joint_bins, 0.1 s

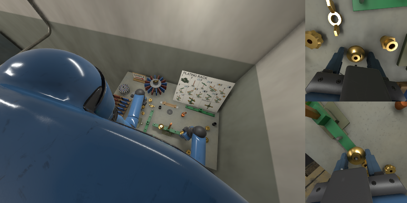R joints -21 -12 107 9 -88 -54, 356 -70 918, 6 20 -98, 97 -26 0, 46. L joints 26 -1 86 0 -85 -116, 389 362 856, 0 0 -100, -100 0 0, 61. Torso joints 844. Base. Camera 84 36 1752, 39 27 -88, 56 -83 0

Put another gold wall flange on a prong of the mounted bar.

128 128 126 128 130 128 99 128 128 128 128 128 128 166 128 128 128 128
